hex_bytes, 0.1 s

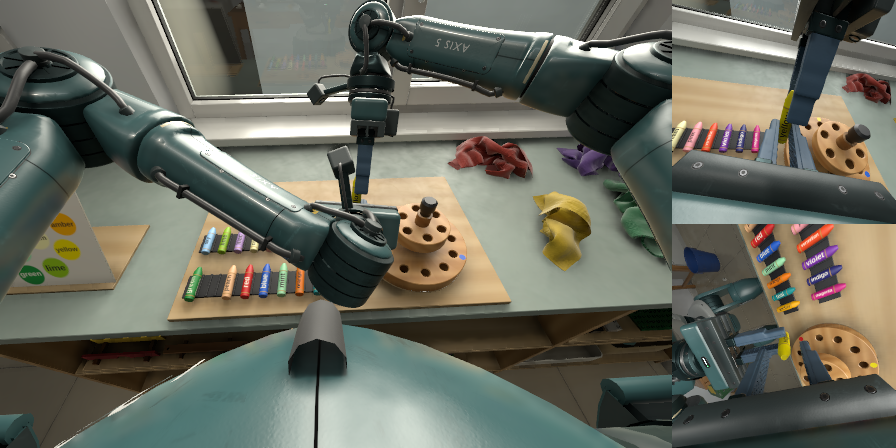R 41 269 326, -6 86 -50, 9 50 86, 44. L 33 299 303, 10 50 86, 99 0 -11, 14. Base. Head -3 49. Camera 467, 0 75 66, 100 0 0

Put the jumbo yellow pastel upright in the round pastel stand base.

81B810825800800800AD0800800800800800800EA4800800800800800
